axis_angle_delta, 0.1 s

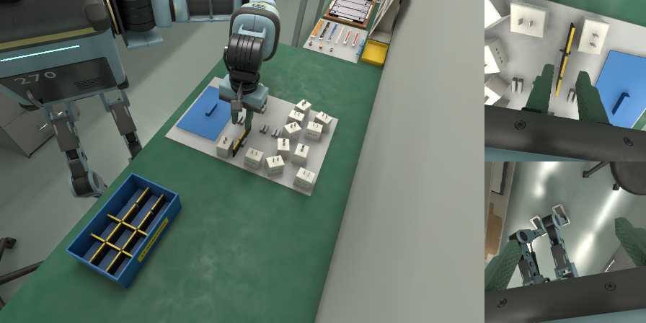R 280 -299 257, 0 0 -100, -26 -97 0, 110. L 432 408 123, 0 1 -100, -77 -64 0, 27. Base. Camera 908 152 682, -51 29 -81, 43 90 5

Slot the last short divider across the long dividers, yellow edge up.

right position: 0.0 0.0 0.0
left position: 0.0 0.1 -0.1; gripper: 1.4
base: 0.0 0.0 0.0
